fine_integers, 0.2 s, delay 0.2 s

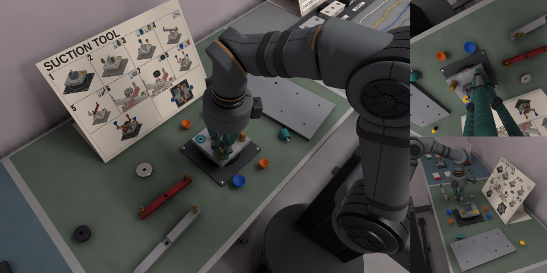R 256 -369 85, 0 0 -100, 94 33 0, 15. Camera 550 -136 675, -41 -41 -82, -71 70 0
25639,-36873,8482,18187,25599,3,1543

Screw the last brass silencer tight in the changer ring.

25637,-36887,8383,18148,25626,6,3047
